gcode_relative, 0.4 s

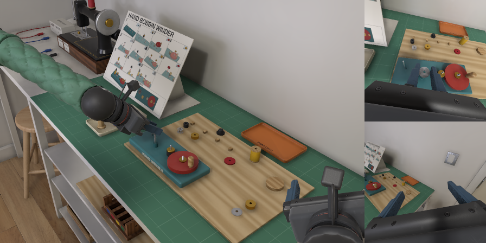R 627 -396 300, 89 42 -17, 45 -79 43, 110. L 714 160 97, 75 -16 -64, -21 -98 0, 27. Camera 129 -547 716, 59 60 -54, 71 -70 1

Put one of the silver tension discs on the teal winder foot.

T1 G91 G1 X-0.1 Y-0.2 Z0.0
T2 G91 G1 X-0.3 Y0.3 Z-7.2 A0.0 B0.0 C0.0 S15.6
